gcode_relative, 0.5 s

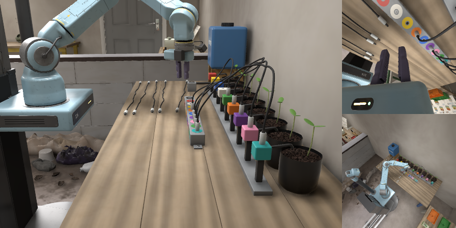R 577 -17 152, 3 4 -100, 81 -59 0, 19. Base. Camera 529 -1087 359, 0 95 -31, 100 0 -1

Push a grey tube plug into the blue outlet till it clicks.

G91 G1 X-11.2 Y39.0 Z-58.5 A-19.2 B12.9 C19.0 S19.5
